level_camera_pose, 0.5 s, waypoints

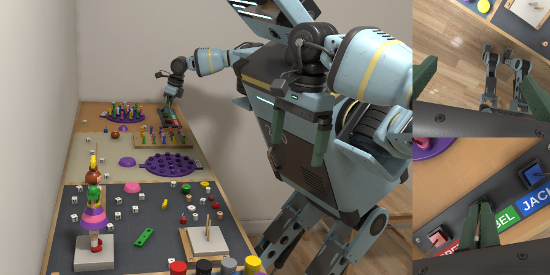R -129 540 1739, -22 97 4, 18 0 98, 2. L 201 296 766, 0 100 0, -50 0 87, 110. Base. Camera 576, 3 35 94, 100 -8 0
R468635685478597504518500598002 L550574441500600500450500587110 B500500500

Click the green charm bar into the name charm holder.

R468635685480598504518500598028
